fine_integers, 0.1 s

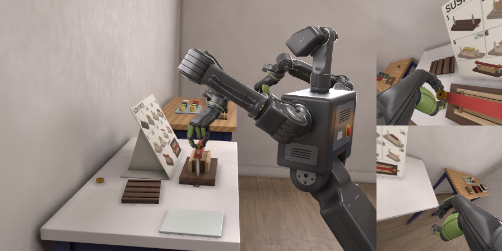R 401 -339 233, 1 3 -100, 97 -26 0, 22, tips 15 28 124, 24 65 126, 7 65 125, -10 40 66, -22 39 60. L 389 166 146, 1 -2 -100, -36 -93 1, 23, tips 16 -27 124, 23 -66 125, 6 -65 126, -10 -42 56, -22 -41 51. Base. Camera -445 1393 528, 57 -79 -21, -81 -59 2
40054,-33917,23337,-24730,-19030,-385,2219,1512,2802,12417,2365,6512,12566,658,6530,12487,-1009,4015,6572,-2171,3877,5982,38922,16631,14605,30762,-5657,201,2305,1578,-2749,12430,2327,-6589,12509,638,-6517,12570,-1007,-4231,5620,-2164,-4149,5116,0,0,0

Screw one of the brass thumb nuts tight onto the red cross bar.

40033,-33932,23350,-24730,-19031,-386,2203,1484,2791,12417,2367,6507,12568,654,6560,12492,-1014,4012,6562,-2146,3872,5987,38819,16801,14623,30760,-5658,207,824,1573,-3907,12123,2251,-6095,12391,614,-5826,12253,-1057,-4186,5673,-2125,-4159,5183,0,-5,1
